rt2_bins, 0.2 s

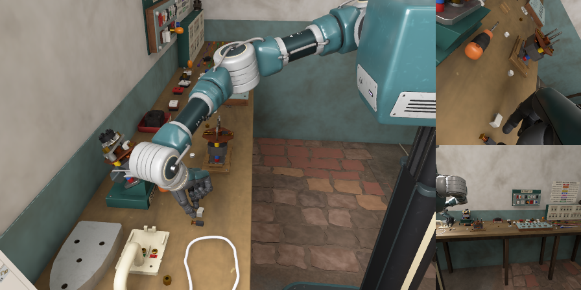R 461 105 853, -26 2 -97, -10 -99 1, 5, tips 15 33 125, 15 61 125, 6 43 74, -10 40 66, -21 39 59. Base. Camera 346 686 1375, 9 -86 -51, -99 -10 0

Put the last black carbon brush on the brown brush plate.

0 128 128 127 128 128 128 242 128 128 128 128 128 128 128 128 128 128 128 128 128 128 128 128 128 128
